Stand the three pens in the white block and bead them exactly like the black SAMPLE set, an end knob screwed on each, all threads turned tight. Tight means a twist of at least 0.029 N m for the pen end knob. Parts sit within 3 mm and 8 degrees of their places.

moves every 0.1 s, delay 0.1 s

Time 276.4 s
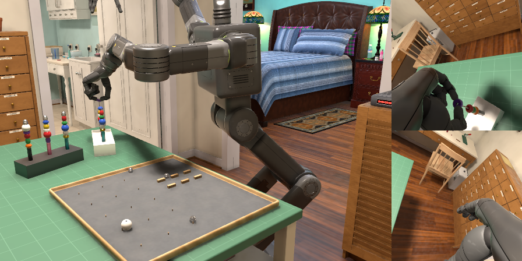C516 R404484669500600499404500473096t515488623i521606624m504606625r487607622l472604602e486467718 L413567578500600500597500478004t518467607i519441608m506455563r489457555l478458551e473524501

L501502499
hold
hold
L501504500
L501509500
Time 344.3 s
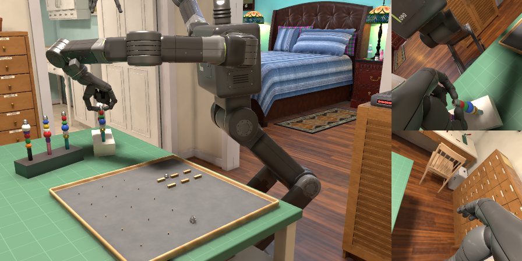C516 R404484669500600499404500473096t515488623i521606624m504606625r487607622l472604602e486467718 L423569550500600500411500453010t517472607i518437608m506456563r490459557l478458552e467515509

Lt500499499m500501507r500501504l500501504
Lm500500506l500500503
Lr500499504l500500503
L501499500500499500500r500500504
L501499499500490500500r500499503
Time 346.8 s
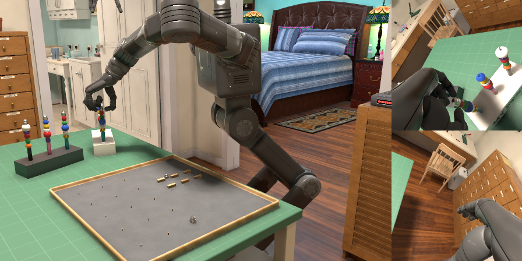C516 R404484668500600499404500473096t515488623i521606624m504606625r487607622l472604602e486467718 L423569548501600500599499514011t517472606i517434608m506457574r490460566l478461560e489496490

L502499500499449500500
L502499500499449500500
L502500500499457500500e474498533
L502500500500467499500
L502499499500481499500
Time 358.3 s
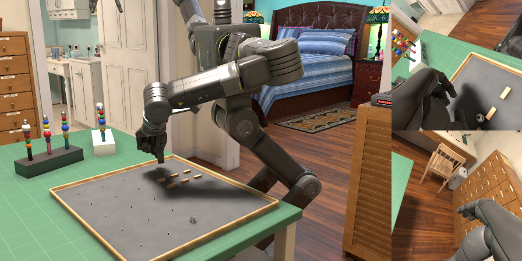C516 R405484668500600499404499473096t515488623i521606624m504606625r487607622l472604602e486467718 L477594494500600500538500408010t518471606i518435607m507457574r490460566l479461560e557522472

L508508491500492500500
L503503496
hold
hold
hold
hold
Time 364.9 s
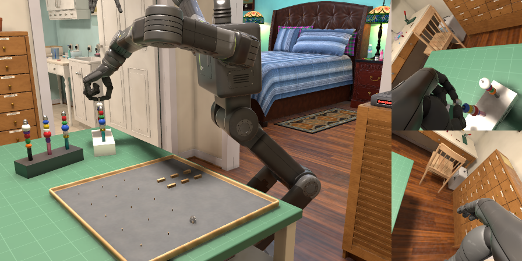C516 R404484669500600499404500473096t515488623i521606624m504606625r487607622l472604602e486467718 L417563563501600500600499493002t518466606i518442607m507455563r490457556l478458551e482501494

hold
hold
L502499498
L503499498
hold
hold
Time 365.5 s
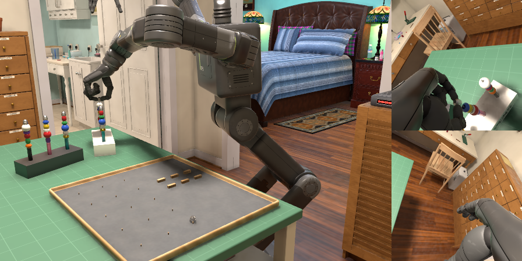C516 R404484669500600499404500473096t515488623i521606624m504606625r487607622l472604602e486467718 L418563563501600500600499493002t518466606i518442607m507455563r490457556l478458551e482501494

hold
L501500499
L501502498
L501505498
L501505498
L501504498
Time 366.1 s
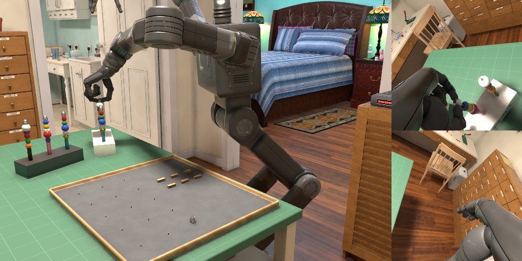C516 R404484669500600499404500473096t515488623i521606624m504606625r487607622l472604602e486467718 L418565563501600500600499493002t518466606i518442607m507455563r490457556l478458551e482502494

L501504499
L501504499
L501503499
L501503499
hold
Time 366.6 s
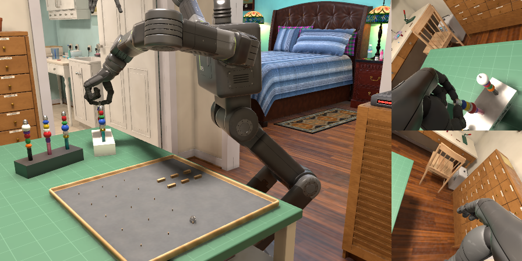C516 R404484669500600499404500473096t515488623i521606624m504606625r487607622l472604602e486467718 L418567563501600500600499493002t518466606i518442607m507455563r490457556l478458551e482503494

L501501499
hold
L501500499
hold
hold
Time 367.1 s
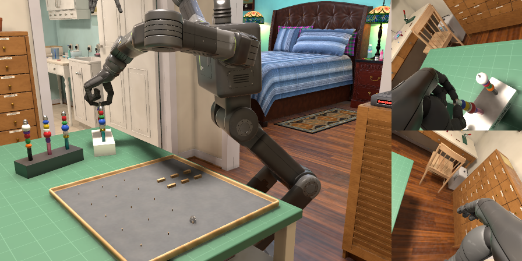C516 R404484669500600499404500473096t515488623i521606624m504606625r487607622l472604602e486467718 L418568563500600500600500493002t518466606i518442607m507455563r490457556l478458551e482503494

L500500500500512501500t499496499i501506497
L500500500500524501500e509500491
L500500499500531500500t499497499i501505497e510495491
L500500499500535500500
L499499500500536500500t501497499i501504498
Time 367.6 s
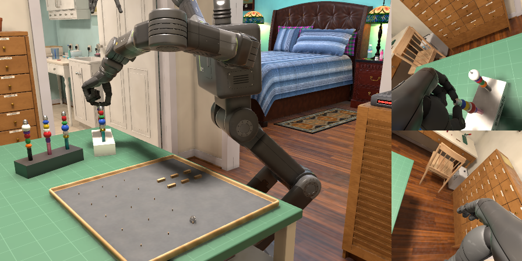C516 R404484669500600499404499473096t515488623i521606624m504606625r487607622l472604602e486467718 L418568563500600499588499453002t516466606i519443607m507455563r490457556l478458551e486503490

L499500500501536500500
L500499500501536500500e497527497
L500500500500537500500
L500500501500540500500
L501500501500544500500
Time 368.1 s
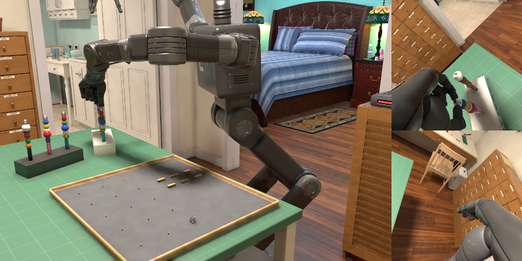C516 R404484668500600499404500473096t515488623i521606624m504606625r487607622l472604602e486468718 L417568563500600499539499408002t517466606i519443607m507455563r490457556l478458551e483515491

L501500502500548500500
L501500502500551501500
L502500502500552500500e471506539
L502500501500551500500
L502499500500543500500
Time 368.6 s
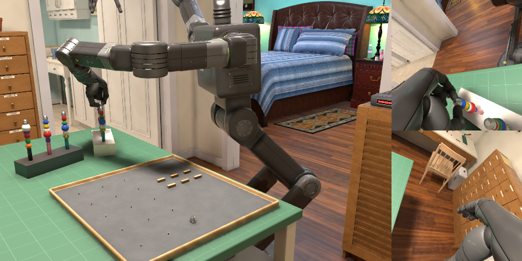C516 R404484669500600499404499473096t515488623i521606624m504606625r487607622l472604602e486467718 L417568565500600501452500412002t517466606i519443607m507455563r490457556l478458551e469521507

L502500500499532500500
L502499499499518500500i500503499
hold
Lt500498499i500502499
L501500499t500499499i500501499m500500502r500501501l501501501
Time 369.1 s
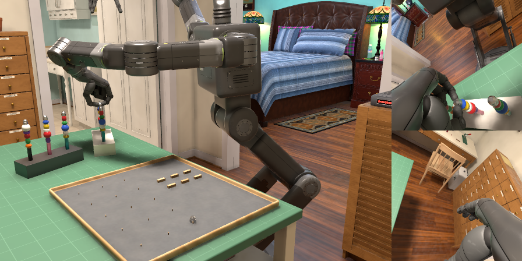C516 R404484669500600499404500473096t515488623i521606624m504606625r487607622l472604602e486467718 L418568565500600501428501431002t517466606i519443607m507455563r490457556l478458551e464522515

Lm500501503r500501503l501501502
Lm500501504r500501503l501501503
L501500500i500502500r500501503
hold
hold
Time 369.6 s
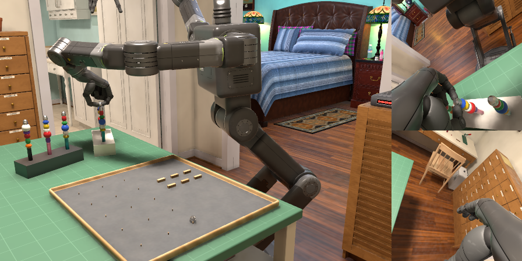C516 R404484669500600499404500473096t515488623i521606624m504606625r487607622l472604602e486467718 L417568565500600500428500430002t517466606i518442607m507456567r490459560l479459554e464522515

L501500499
Lm500500501
Li500501500
Lt500501500i500499500m500500499
Lt500502500i500498500m500500499
Lt500503501i500498500
Lt500503500i500497500
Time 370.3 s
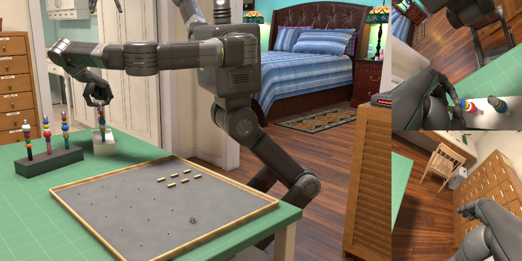C516 R404484669500600499404500473096t515488623i521606624m504606625r487607622l472604602e486467718 L417568565500600500428500430004t517467606i518440608m507456566r490459560l479459554e464522515

Lt500504500i499495500m500500502r500500501l500500501
Lt500503500i499495500m500500504r500500502l500501502
Lm500500506l500501504
Lr500500502l500501504
Lm499500503r500500502
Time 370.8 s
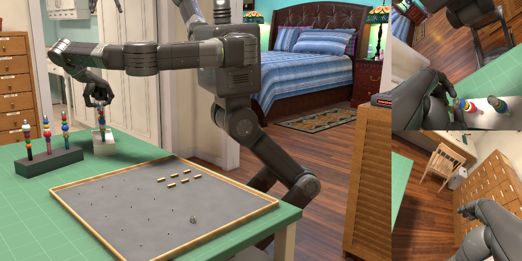C516 R404484669500600499404500473096t515488623i521606624m504606625r487607622l472604602e486467718 L417569565500600500428500430011t517471606i517435608m507456570r490459562l478460556e464522515

Lm499500502r500500502
L501499500500498501500r500500502l501500501
L501499499500489501500m500500501r500500502e505497489
L501499499500478500500
L501499498500465500500r500501501
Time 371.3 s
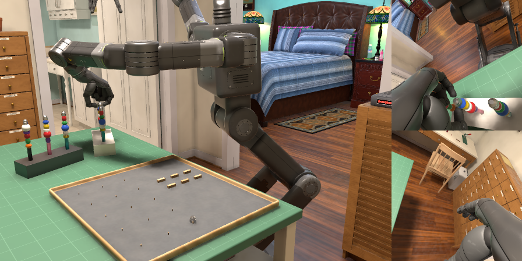C516 R404484669500600499404500473096t515488623i521606624m504606625r487607622l472604602e486467718 L417569565500600500440500420011t517472606i517434608m506456574r490459565l479461559e466521511

L500499498500455500500r500501501e525499461
L501499497501451500500
L501499498501450501500e530490463
L501499498501451501500
L501498498501453501500e523477478
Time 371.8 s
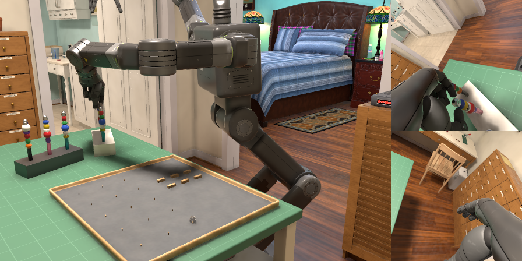C516 R404484668500600499404499473096t515488623i521606624m504606625r487607622l472604602e486467718 L417569564500600499522499403011t517472606i517434608m506456574r490460566l479461559e480518493

L502499499501457500500
L502498499501461500500e511470494
L502499499500464500500
L501498498500465501500e503472504
L501498499500465501500
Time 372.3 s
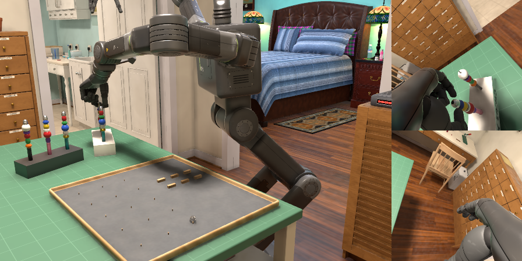C516 R404484669500600499404500473096t515488623i521606624m504606625r487607622l472604602e486467718 L417569563500600499581500441011t517472606i517434608m506456574r490460566l479461559e486503490

L501499499500464500500
L502500499500459500500
L501499499500456500500e483491521
L501499500500452500500
L502499500500451500500
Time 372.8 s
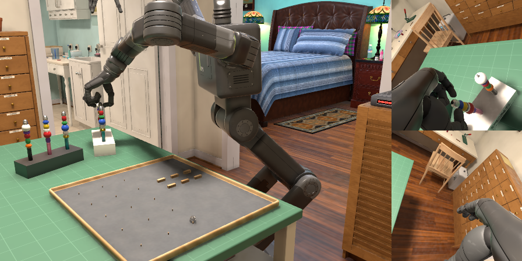C516 R404484668500600499404500473096t515488623i521606624m504606625r487607622l472604602e485468718 L418569563501600500599499512011t517472606i517434608m506456574r490460566l479461559e479498499

L502499499500450500500e474496538
L502499499500450500500
L502499500499450500500e477500540
L503500500499450499500
L503500501500450499500e481507537
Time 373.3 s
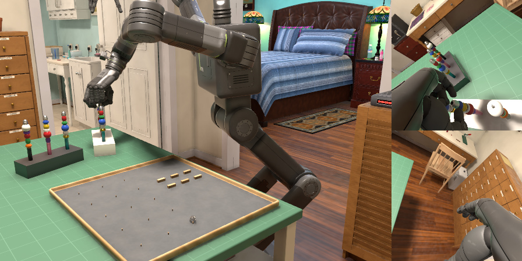C516 R404484669500600499404499473096t515488623i521606624m504606625r487607622l472604602e486467718 L418569563499600500552500585011t517472606i517434608m506456574r490460566l479461559e466498517

L503500501500451499500
L502499501500459499500e490501528
L502499500500470499500e496493524
L501498500500483500500
hold
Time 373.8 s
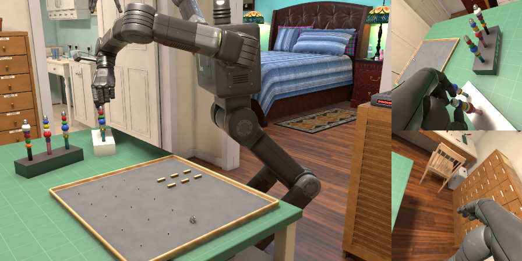C516 R404484669500600499404500473096t515488623i521606624m504606625r487607622l472604602e486467718 L419569564500600500490500599011t517472606i517434608m506456574r490460566l479461559e462498530

hold
hold
hold
L502499499t500498500i500503500
L503499498t501495500i501505500
hold
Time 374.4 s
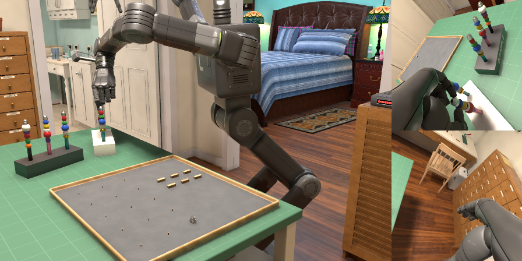C516 R404484669500600499404500473096t515488623i521606624m504606625r487607622l472604602e486467718 L419569564500600500489500599008t517470606i518436608m506456574r490460566l479461559e462498530

Lt500497500i500505500
Li500505500
Lt500499500i501505500
Lt500502500i500501499
L501499499500502500500t500498499i500502498m500500498r500500498l500500498
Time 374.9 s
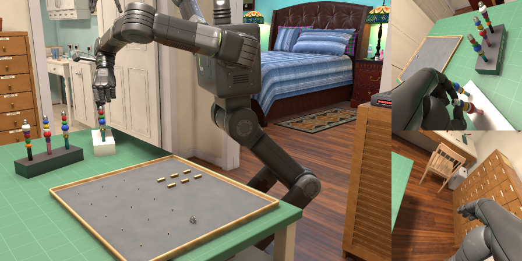C516 R404484669500600499404500473096t515488623i521606624m504606625r487607622l472604602e486467718 L419569564500600500489500599004t518468607i519442608m506456574r490460566l479461559e462498529

L501499499500511500500t500497498i500503498m500500497r500500497
L501499499500523500500m500500497l501500497e506489491
L500499498500536500500t501496498i501505498m500500497r500500497
L500499498500546500500m500500497r500500497l501500497
L500498498500550500500m500500497r500500497
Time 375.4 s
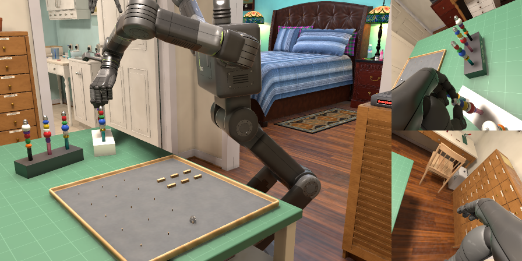C516 R404484669500600499404500473096t515488623i521606624m504606625r487607622l472604602e486467718 L419569563501600500538500592002t518466606i519442607m506456570r490460562l479461556e465494522

L500499498501550500500t500496499m500500497r500500497l500500498e519491465
L499499499501550500500m500500497r500500497l500500498
L499499500500551500500
L500499500500551501500m500500497r500499498l500499498e525504460
L500499499501551500500
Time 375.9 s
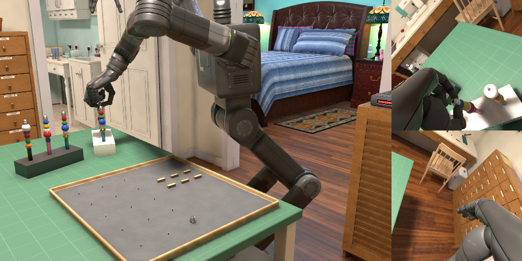C516 R404484669500600499404500473096t515488623i521606624m504606625r487607622l472604602e486467718 L418569563501600499597500525002t518466606i519442608m506456565r491460558l479460553e477493503

L500499499501547500500e523505470
L499499499501543500500t501496498m500499498r499499499l500499499e518501480
L499499500501540500500
L499499500501535500500e507505491
L499499500501532500500r500498499l500499499
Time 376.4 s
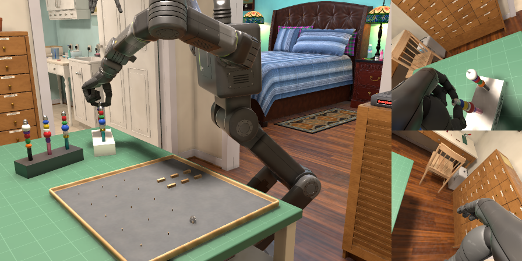C516 R404484669500600499404500473096t515488623i521606624m504606625r487607622l472604602e486467718 L418569564500600499586499450002t518466606i519442608m506455562r490459557l478459551e485495493

L499499500501532500500e501528488
L500499500501534500500e497548488
L501499499500536500500e493554494
L501499499500540500500
L500499500500544501500
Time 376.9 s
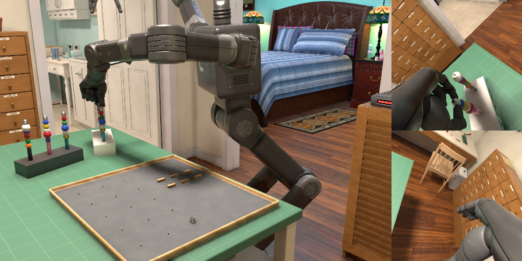C516 R404484668500600499404500473096t515488623i521606624m504606625r487607622l472604602e485468718 L417569564500600499540499408002t518466606i519442608m506455562r490457556l478458550e483515490

L501499502500548501500
L502499502500550500500
L502499501500551500500
L502500501500552500500e471500543
L502499500500547500500e475492542
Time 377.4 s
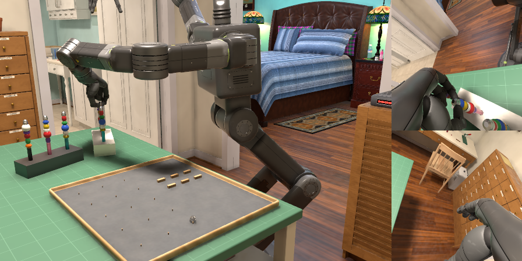C516 R404484669500600499404500473096t515488623i521606624m504606625r487607622l472604602e486468718 L418569565500600501453501412002t518466606i519442608m506455562r490457556l478458550e469522506

L502499500499538500500
L502499499499524500500
L501499499499512500500
L501499498499503501500
L501499499
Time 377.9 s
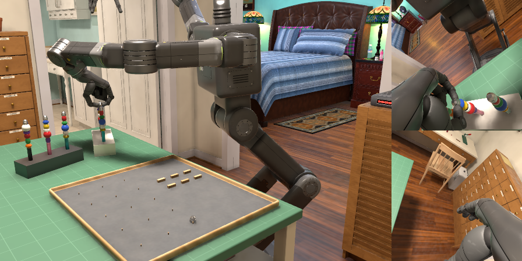C516 R404484669500600499404500473096t515488623i521606624m504606625r487607622l472604602e486467718 L418569565500600501422501437002t518466606i519442608m506455562r490457556l478458550e463521517

hold
Lt500497499i500503499
Lt500499500i500501500
Lt500501500i500499500
Lt500501500
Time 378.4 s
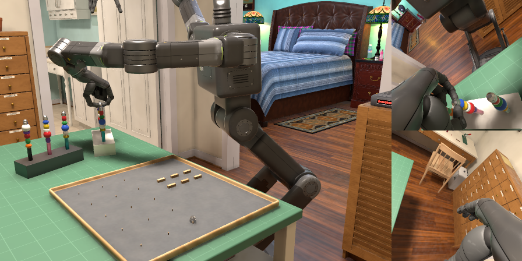C516 R404484669500600499404500473096t515488623i521606624m504606625r487607622l472604602e486467718 L418569565500600500423500437003t518467606i518441608m506455562r490457556l478458550e463520517

Lt500502500i500498499
Lt500503500i500498499
Lt500506500i499494500m500501502r500501501l500501501
Lt500504500m500501506r500501502l501503503
Lt500501500m500502507r500502506l500501504
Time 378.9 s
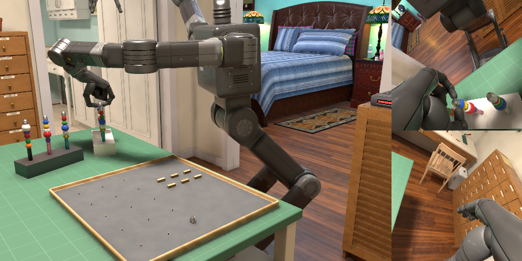C516 R404484669500600499404500473096t515488623i521606624m504606625r487607622l472604602e486467718 L418569565500600500423500437011t518473606i518436608m506456565r490458557l478459552e463520517

Lm500501507r500501504l501502504
Lm500500506r500503504l500501505
Lr500502503
L501499499500498500500r500501503l500499503
L501499499500489500500m500500501l501500502
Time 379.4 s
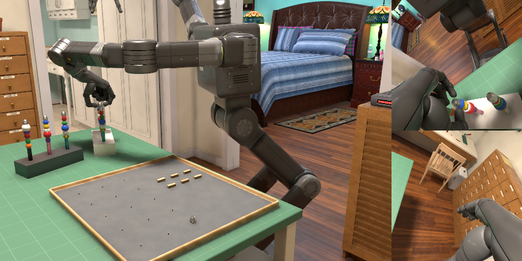C516 R404484669500600499404500473096t515488623i521606624m504606625r487607622l472604602e486467718 L418569565500600500423500436011t518472606i517434608m506457573r490461563l478461558e464520516

L501499499500477500500r500499502e509499480
L500499498500464500500
L500499497500455500500
L501499498501451501500r500499501e527496459
L501499498501450501500
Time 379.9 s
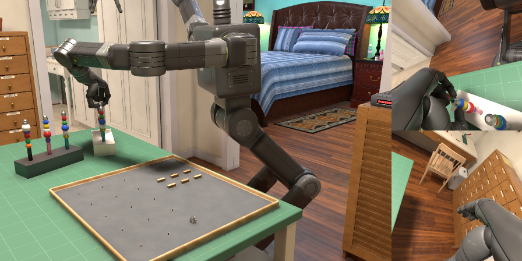C516 R404484668500600499404500473096t515488623i521606624m504606625r487607622l472604602e486467718 L417569564500600499478499403011t518472606i517434608m506457574r490460565l479461559e473520501

L501498498501449501500
L500498499500450500500e525480475
L501498499501455500500e520469484
L501498499501460501500
L502499499500464501500
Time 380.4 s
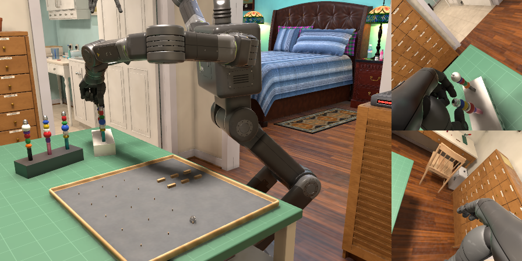C516 R404484669500600499404499473096t515488623i521606624m504606625r487607622l472604602e486467718 L417569564500600499558499419011t518472606i517434608m506457574r490459566l479461559e485508490

L502499499500465501500
L501499499501465500500e501473507
L501499499501464500500
L502499499500461500500
L502498499500458500500e487490517
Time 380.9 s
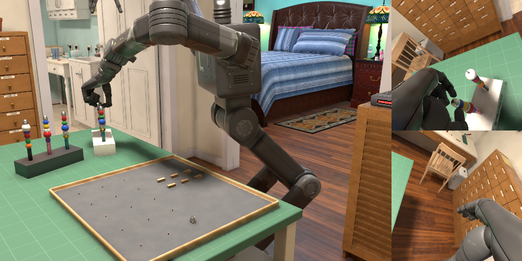C516 R404484669500600499404500473096t515488623i521606624m504606625r487607622l472604602e486467718 L418569563500600500596499471011t518472606i517434608m506457574r490459566l479461559e484497493

L501498499500455500500
L501499499500451500500
L502499500500449500500e474493538
L502500500499449500500
L502499500499450500500
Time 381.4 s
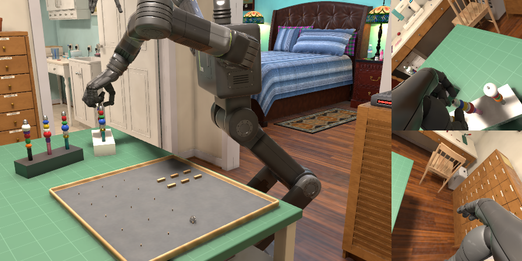C516 R404484669500600499404500473096t515488623i521606624m504606625r487607622l472604602e485468718 L418568563500600500584500555011t518472606i517434608m506457574r490459566l479461559e472494509

L503500500500450499500e478504540
L502499500500450499500
L502500500500451499500
L503500501500459499500
L502500501500470499500e493507519
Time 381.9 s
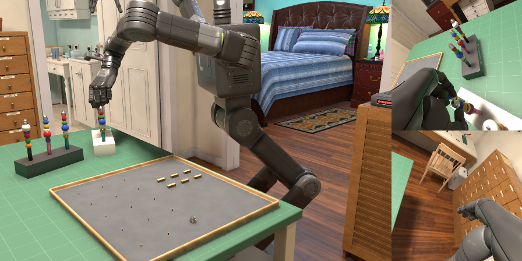C516 R404484669500600499404500473096t515488623i521606624m504606625r487607622l472604602e486467718 L419569564500600500513500599011t518472606i517434608m506457574r490459566l479461559e463498526

L502499500500483499500
hold
hold
hold
Lt500497500i501503500
Lt500495500i501505500
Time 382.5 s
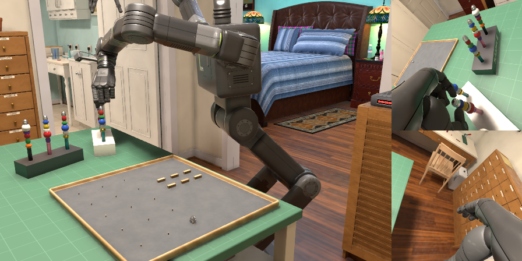C516 R404484668500600499404500473096t515488623i521606624m504606625r487607622l472604602e486467718 L419569564501600500498500600011t518472606i517434608m506457574r490459566l479461559e462499528

Li501505500
Li500505500
Li500505500
Lt499499500i500505500
Lt500501499i500501499
